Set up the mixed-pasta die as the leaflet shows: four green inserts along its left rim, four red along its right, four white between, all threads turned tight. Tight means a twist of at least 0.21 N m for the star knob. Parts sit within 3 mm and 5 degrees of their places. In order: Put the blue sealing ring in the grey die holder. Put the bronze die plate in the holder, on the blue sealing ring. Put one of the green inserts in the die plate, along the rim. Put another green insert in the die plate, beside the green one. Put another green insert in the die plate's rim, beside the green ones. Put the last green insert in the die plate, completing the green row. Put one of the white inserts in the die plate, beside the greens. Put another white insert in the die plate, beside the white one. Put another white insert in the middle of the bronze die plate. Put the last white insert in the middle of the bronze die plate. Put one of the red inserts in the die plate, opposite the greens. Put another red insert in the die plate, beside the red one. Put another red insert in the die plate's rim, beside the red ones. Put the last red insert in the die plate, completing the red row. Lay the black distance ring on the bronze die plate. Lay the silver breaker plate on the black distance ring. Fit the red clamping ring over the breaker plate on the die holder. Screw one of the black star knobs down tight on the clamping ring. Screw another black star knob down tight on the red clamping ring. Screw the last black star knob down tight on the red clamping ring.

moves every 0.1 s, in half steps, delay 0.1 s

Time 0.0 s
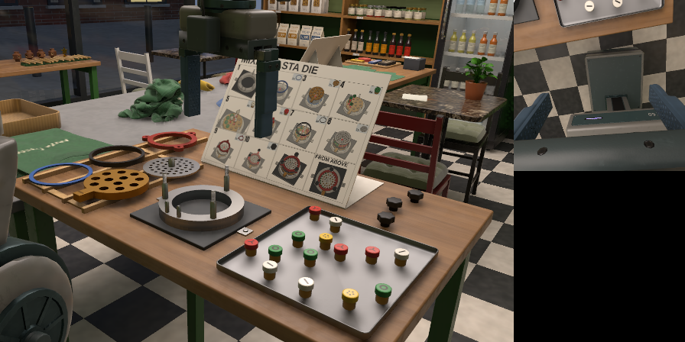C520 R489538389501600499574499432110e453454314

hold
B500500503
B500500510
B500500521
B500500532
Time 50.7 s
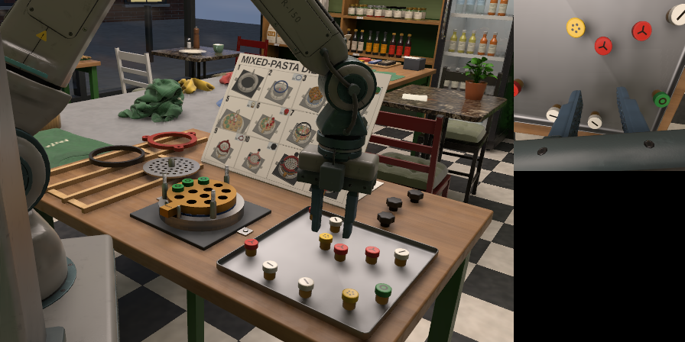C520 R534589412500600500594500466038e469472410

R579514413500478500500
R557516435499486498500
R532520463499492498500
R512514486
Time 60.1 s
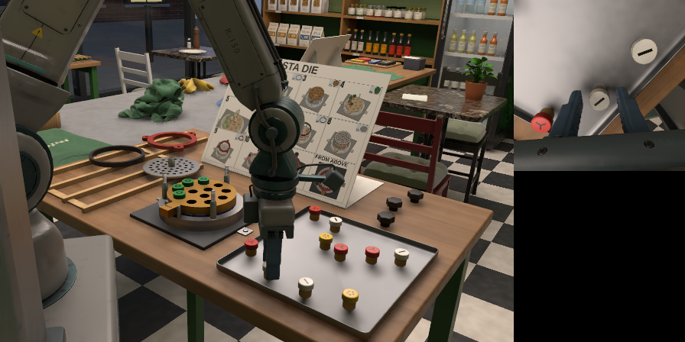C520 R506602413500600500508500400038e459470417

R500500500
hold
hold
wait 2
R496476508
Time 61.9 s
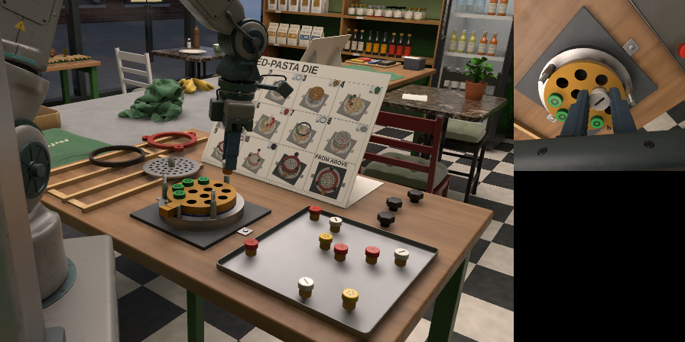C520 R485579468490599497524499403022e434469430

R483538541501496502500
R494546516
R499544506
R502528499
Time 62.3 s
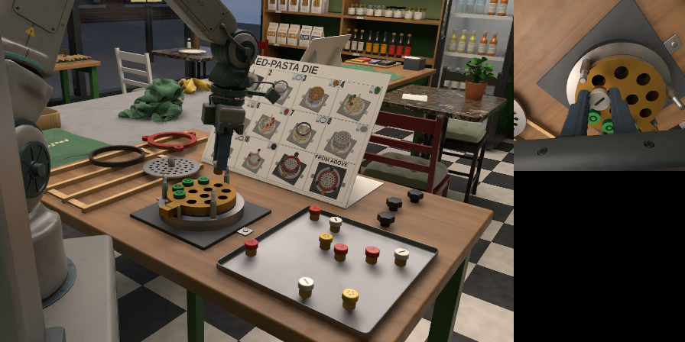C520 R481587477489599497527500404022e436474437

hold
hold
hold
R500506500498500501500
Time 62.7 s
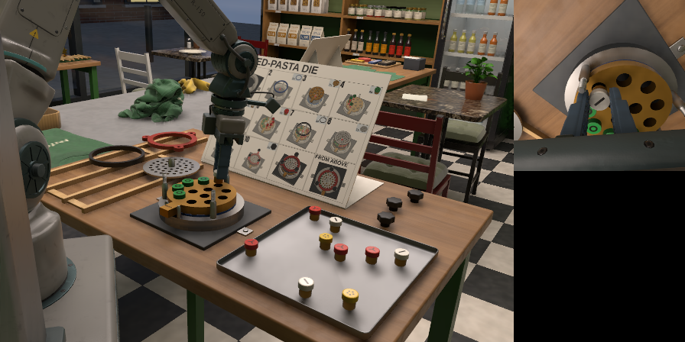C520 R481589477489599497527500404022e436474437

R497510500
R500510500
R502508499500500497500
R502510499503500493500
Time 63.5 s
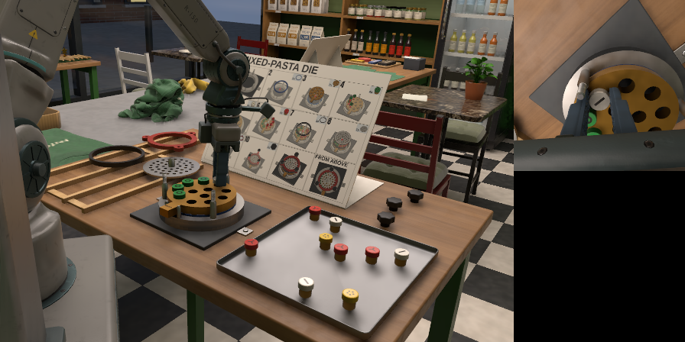C520 R481594477498600499527500404022e433475438

R499504498
hold
hold
R500504500500500500510
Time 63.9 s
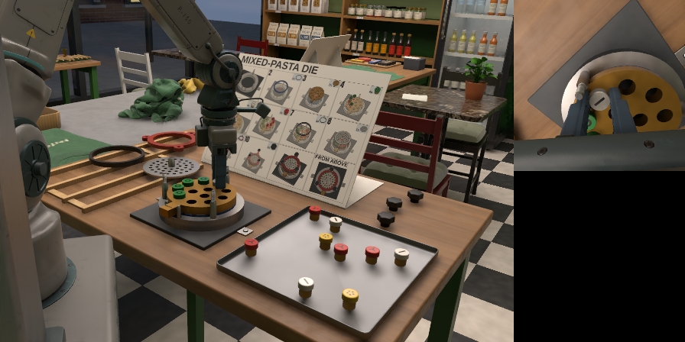C520 R481594477500600500527500404022e433474438

R500504500500500500505
R500504500
hold
hold
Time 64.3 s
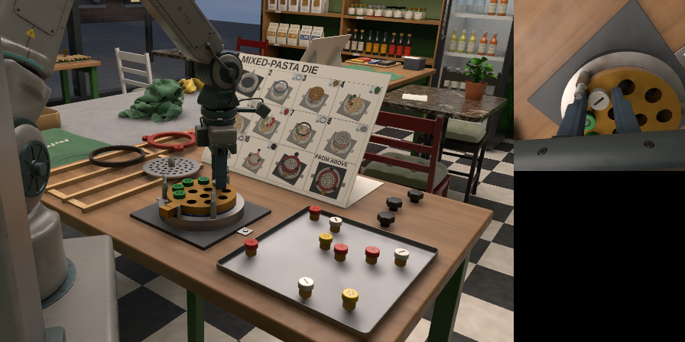C520 R481594477500600500527500404027e433474438

hold
R500478500
R502452499
R513436494500498500500
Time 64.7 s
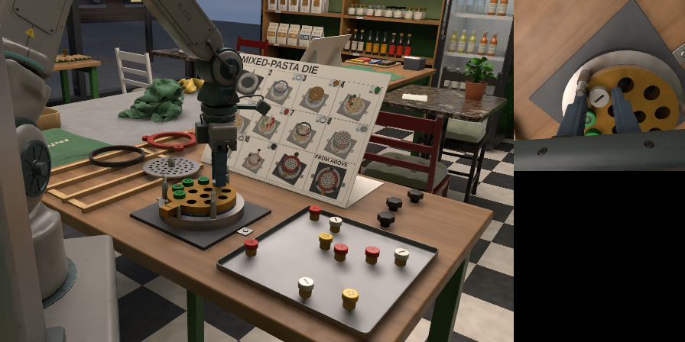C520 R481590477500600500527500404027e431472435

R533442484500496500511
R568468472500494500500
R598496458500490500500
R617512450498488501500
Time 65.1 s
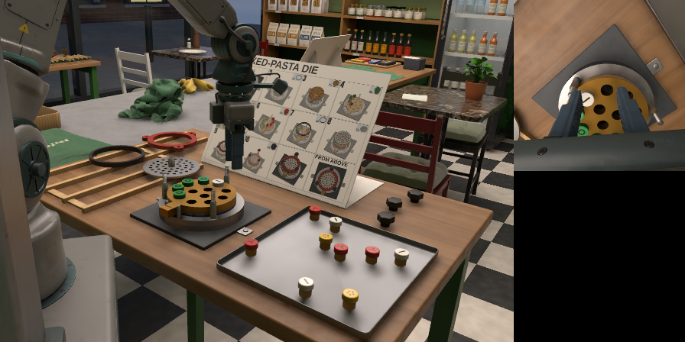C520 R495582471500600500531500405038e437471432

R621518447500488500500
R621522447500490500500
R617526447500490500500
R612528451502488499500
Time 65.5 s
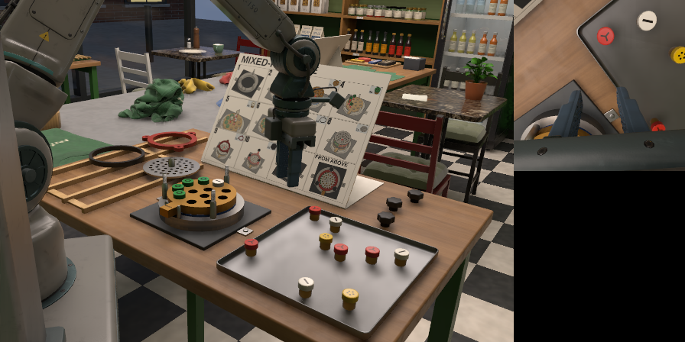C520 R521587460499600499539500408038e455478433

R604528454502490499500
R576526466502494499500
R545524481499496498500
R517514493e511514509
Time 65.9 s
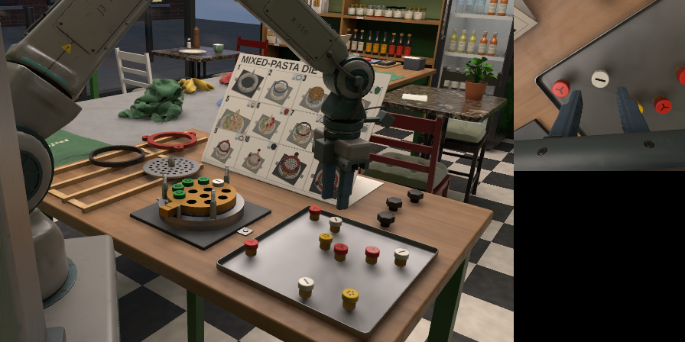C520 R538593452499600500544500410038e468485433

R503504498e500506507
hold
hold
hold
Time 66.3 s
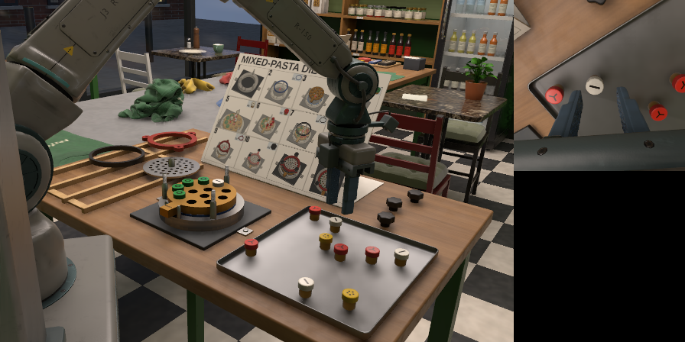C520 R538593452500600500545500410038e468486434

hold
R499518506
R498536511
R499544508
R500538503
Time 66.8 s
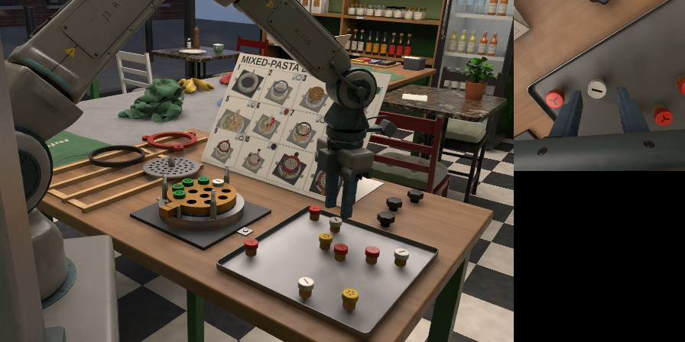C520 R538598453500600500544500410038e470489436

R499522498
R500508500
hold
R500498500500500500462
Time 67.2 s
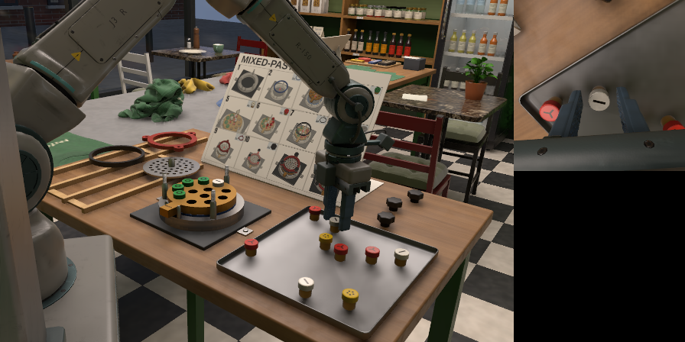C520 R538602453500600500545500410038e471490436

hold
hold
hold
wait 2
R492478503500498500500
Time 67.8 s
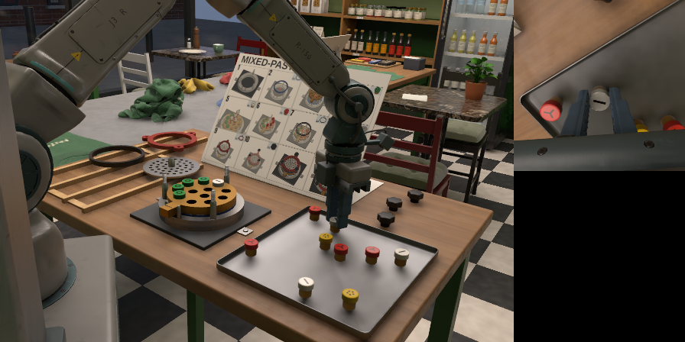C520 R538602453500600500544500410022e471490436

R480458507501492502500
R450446516500482503500
R421444523498472504500
R401444530495464503500
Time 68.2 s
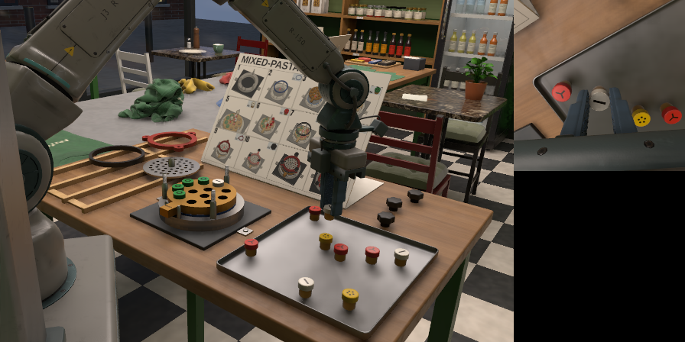C520 R531593456499600500553500415022e462481433

R394448530495460506500
R391452532495460506500
R388456532495458506500
R386468533493458505500
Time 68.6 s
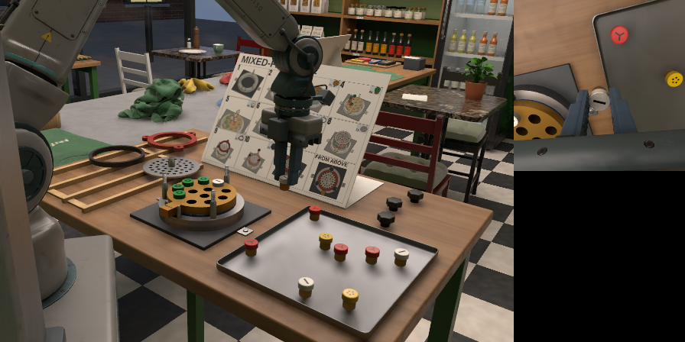C520 R508582462496600495575500434022e447471428

R386482533493458505500
R391494532495460503500
R403502529495464503500
R433520520497474502500
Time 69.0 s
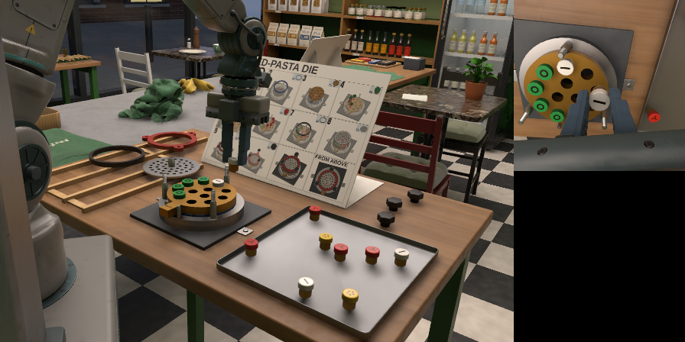C520 R484579469496599490592499461022e437467426

R464540511498486501500
R486548505498494501500
R496542501
R500526500
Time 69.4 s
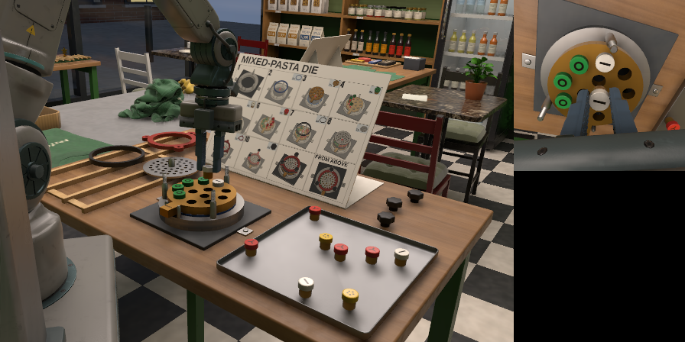C520 R476587471497599488595500470022e437470430

hold
hold
hold
R502506499
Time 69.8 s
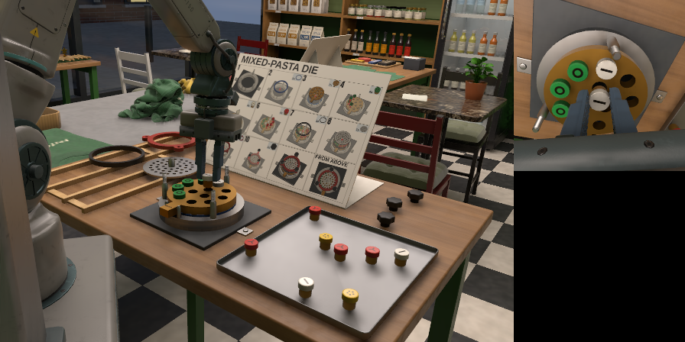C520 R476589471496599488595500470022e437470431

R502510499
R501510502502502499500
R501508504503502498500
R500510500508500497500
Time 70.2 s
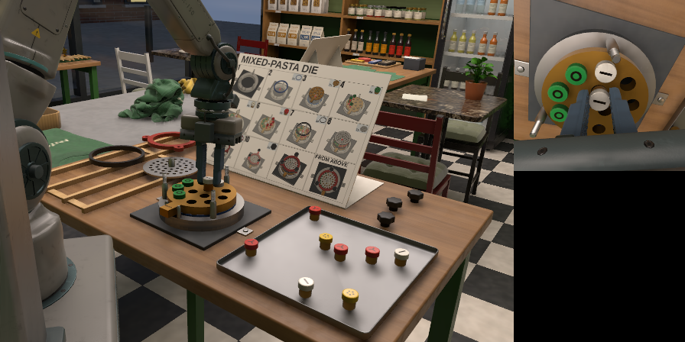C520 R477591471497599489595499469022e437471432

R500512497512500496500
R500514497514500495500
R500514497514500495500
R502510499
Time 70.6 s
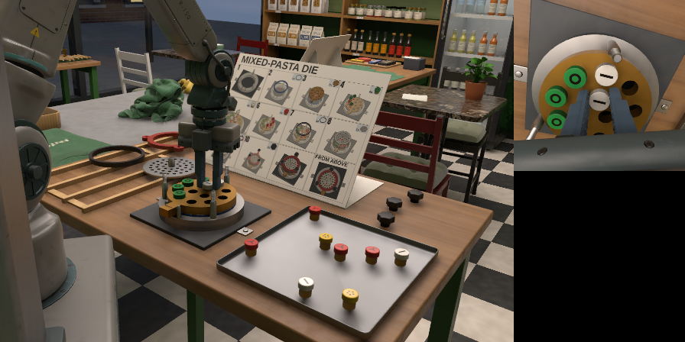C520 R476594471500600499595500469022e438470429

hold
hold
R500504500500500500510
R500504500500500500505
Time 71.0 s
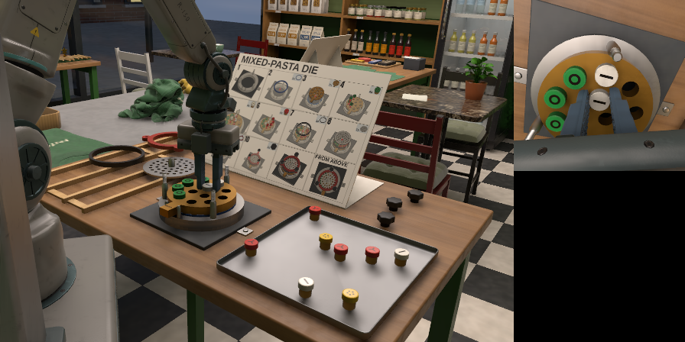C520 R476594471500600500595500469023e439469429

hold
R500504500
hold
hold
R500480500
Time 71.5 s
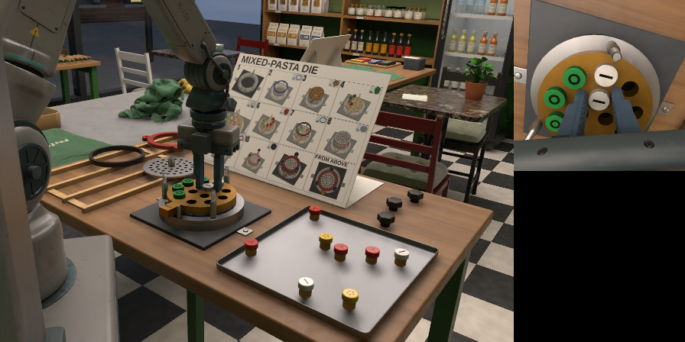C520 R477594471500600500595500469027e438469429

R502456499
R510438493502498499500
R524440486500498500511
R554464472500496500500
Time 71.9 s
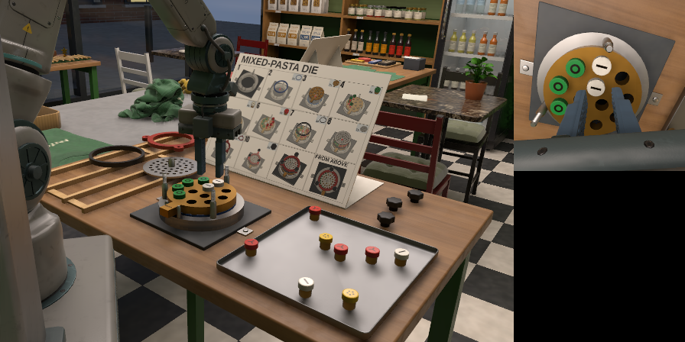C520 R479583469500600500595500470027e436465422

R583492454500494500500
R602506443500492500500
R607508440500492500500
R609510439499492498500
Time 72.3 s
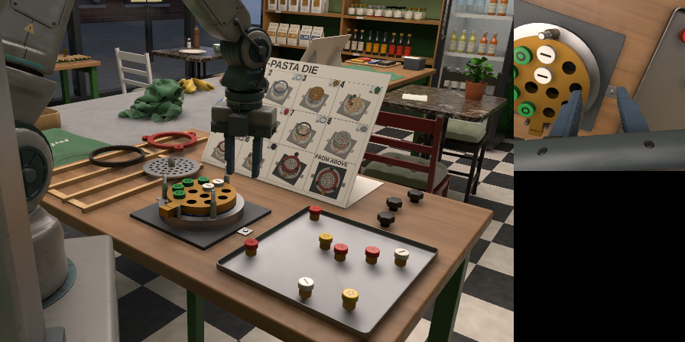C520 R499583458500600500597500475038e446466420

R608512439499492498500
R608514439500494500500
R608514439500494500500
R609514439500492500500e568534499
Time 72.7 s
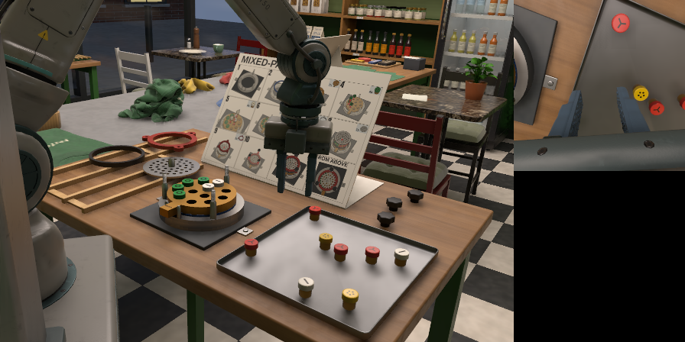C520 R523586445500600500598500481038e461472419

R607516440500492500500
R607516440499492498500
R607516440500492497500
R599514443502492499500
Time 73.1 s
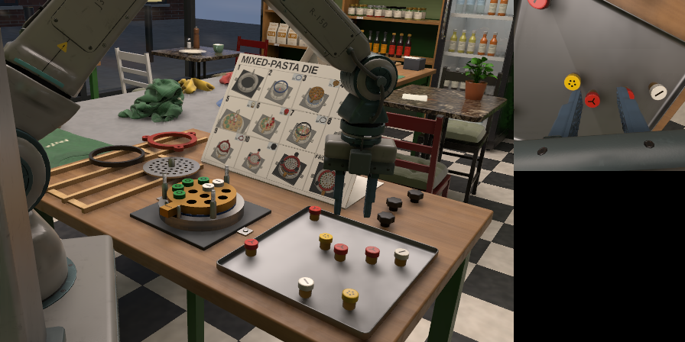C520 R546589432500600500599500487038e476481417

R591514449500494500500
R564516463499496498500
R537518479
R514512492
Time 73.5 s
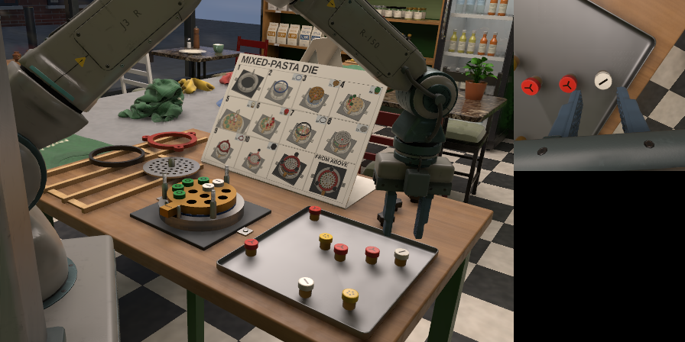C520 R561592424500600500599500490038e487489414

hold
hold
hold
hold
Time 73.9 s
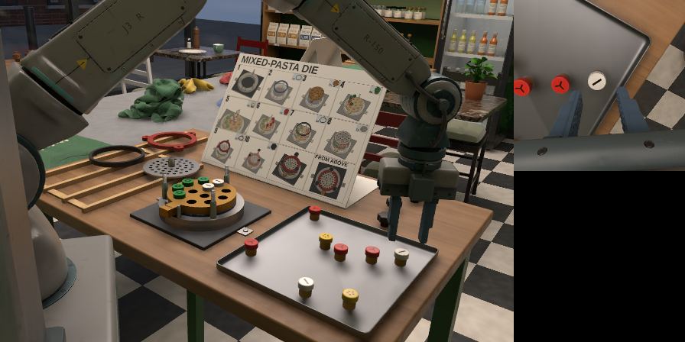C520 R562593424500600500599500490038e487489414

R499516508500498500500
R498534514
R498542511
R500538503
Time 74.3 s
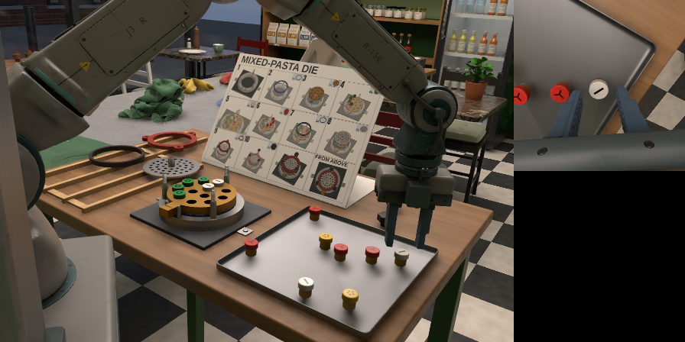C520 R561599426500600500600500491038e489492415

R499522498
hold
hold
R500498500500500500462
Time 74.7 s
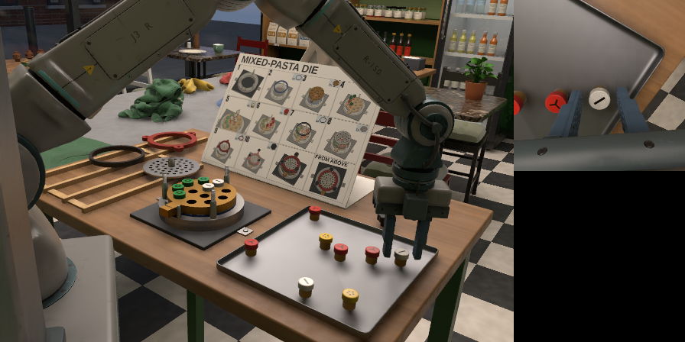C520 R561602426500600500600500491038e490493416

hold
hold
hold
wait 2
R491478504500502500500
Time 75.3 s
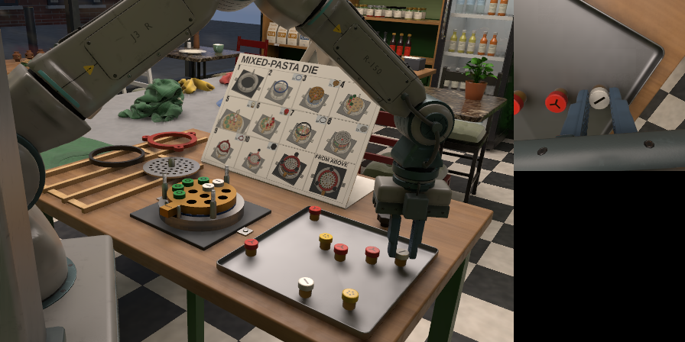C520 R561602426500600500600500491022e490493416

R476456512500508500500
R445450526498518501500
R415460540496528501500
R395466549496534501500
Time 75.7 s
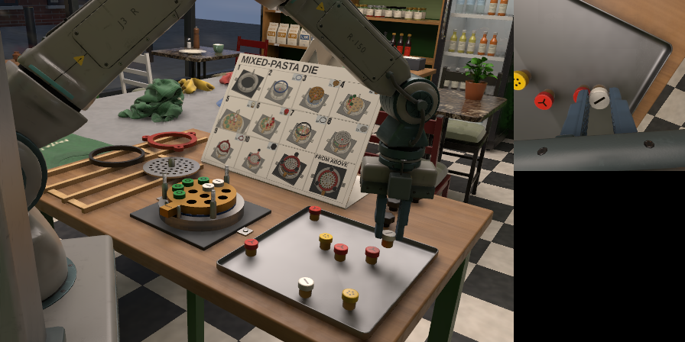C520 R550593431500600499598500478022e480484419

R387468552497538502500
R386468553495540503500
R384468554495540503500
R382468555495538503500
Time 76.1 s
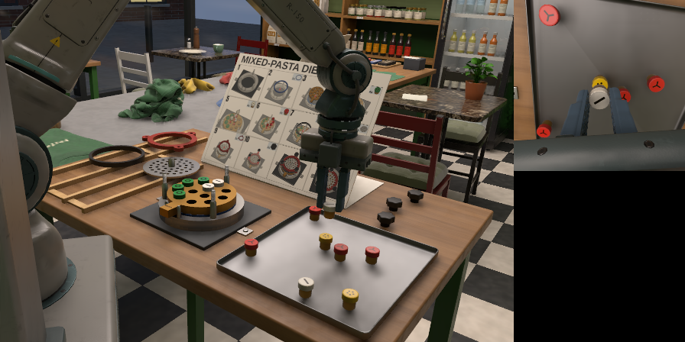C520 R525586442498600496587499451022e461474423

R383468553496538505500
R384472554496540505500
R382476555496540505500
R381482556496540505500
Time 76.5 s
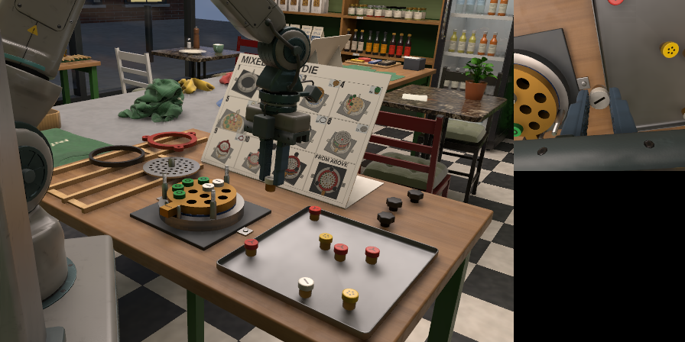C520 R500580454494600494569500428022e443467423

R381490556498540504500
R387498555498538504500
R397504548499534506500
R425520536501524504500
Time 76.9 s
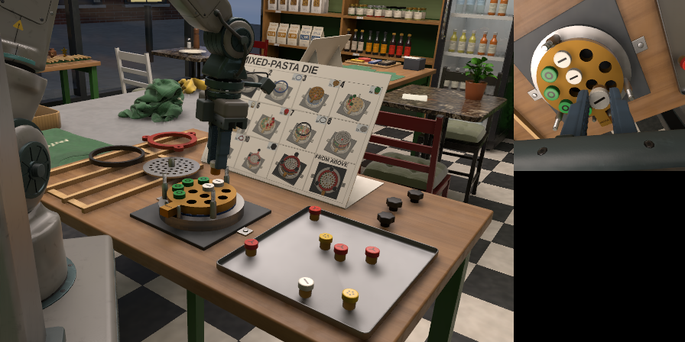C520 R475579465490599495546500411022e432465423

R456536521500514503500
R482546510500508503500
R497546502
R500528497
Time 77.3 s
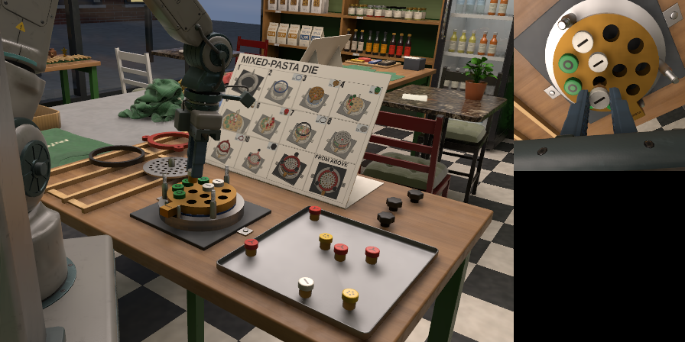C520 R470588468488599495540500408022e431468429

hold
R500500500
hold
hold
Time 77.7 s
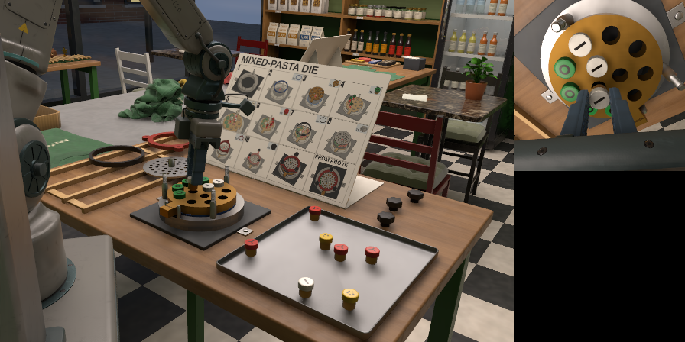C520 R470589468488599495540500408022e432468429

hold
R500504500
R500508500499498498500
R501508502500498497500
R501508502502500496500
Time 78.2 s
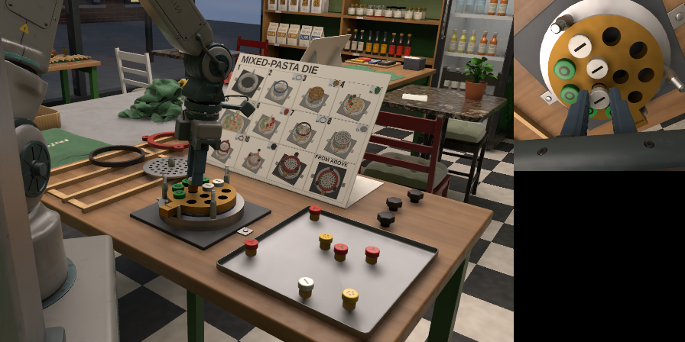C520 R470590468489599495540500409022e432469430

R500510500504500492500
R500512500505500487500
R499514498505500487500
R499516498505500489500
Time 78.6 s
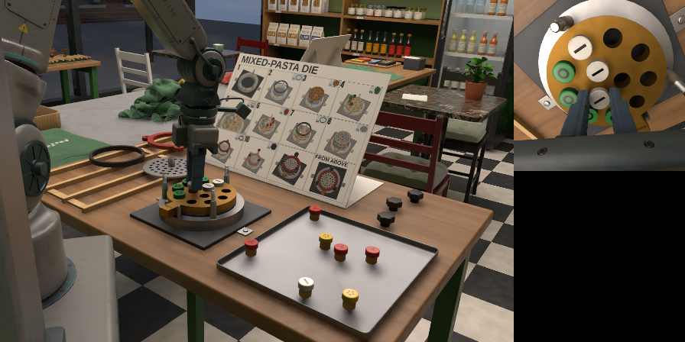C520 R469593468496600498540500409022e430468430

R500510500503500493500
hold
R500502500
hold
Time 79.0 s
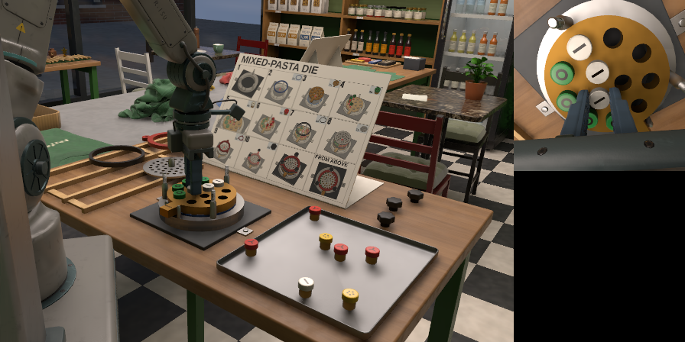C520 R469594468500600500540500409022e429468430

R500502500500500500510
R500502500500500500505
hold
hold
hold
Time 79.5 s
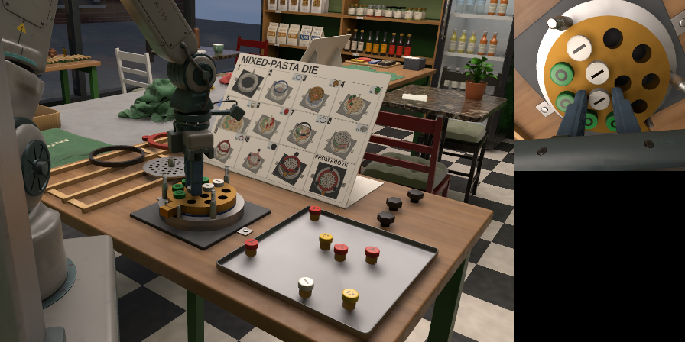C520 R469594468500600500540500409027e429468430

hold
R500476500
R500452497
R506440488502496499500
R519444475500490500511
